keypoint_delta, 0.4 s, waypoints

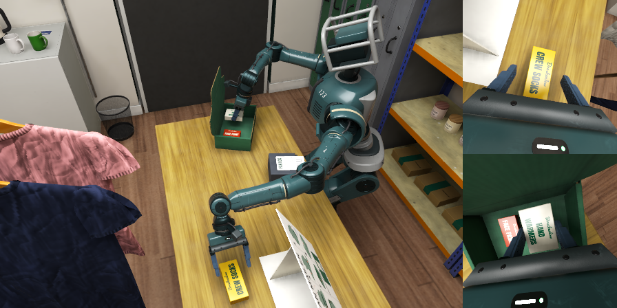R 0 1009 1297, -31 95 5, 16 -1 99, 57. L -13 1009 522, 18 81 -56, -96 1 -29, 90. Base. Camera 1884, -1 70 71, 100 2 0

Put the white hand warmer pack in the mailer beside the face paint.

R501547499500500504498500495 L497532496498500501498501498 B500500500
